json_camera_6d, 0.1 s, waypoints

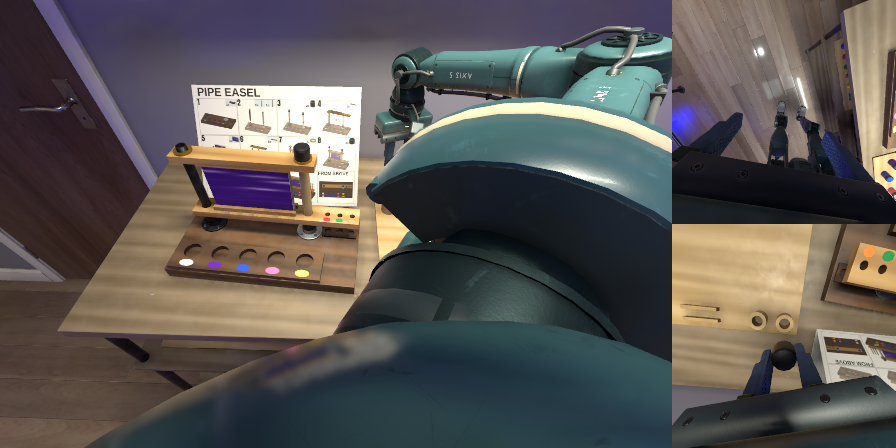R 142 -147 708, 0 67 75, -96 22 -19, 31. L -388 192 164, 0 67 74, 56 -62 55, 110. Base. Head -56 48. Camera 587, 0 -67 -74
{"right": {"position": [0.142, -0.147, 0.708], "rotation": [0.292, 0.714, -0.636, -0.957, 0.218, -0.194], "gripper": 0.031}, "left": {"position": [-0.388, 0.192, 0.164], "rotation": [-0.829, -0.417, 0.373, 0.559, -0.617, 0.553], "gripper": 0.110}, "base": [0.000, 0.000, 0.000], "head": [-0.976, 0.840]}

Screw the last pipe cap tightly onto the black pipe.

{"right": {"position": [0.102, -0.159, 0.700], "rotation": [0.636, 0.577, -0.513, -0.772, 0.474, -0.424], "gripper": 0.000}, "left": {"position": [-0.388, 0.192, 0.165], "rotation": [-0.829, -0.417, 0.373, 0.559, -0.618, 0.553], "gripper": 0.110}, "base": [0.000, 0.000, 0.000], "head": [-0.975, 0.840]}
